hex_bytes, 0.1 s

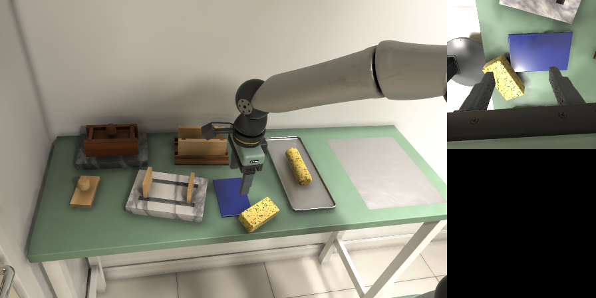R 103 586 570, 1 100 2, -25 -2 97, 72. Camera 711, 7 66 75, 99 -11 0

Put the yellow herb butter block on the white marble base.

77275F8287A28126C158D
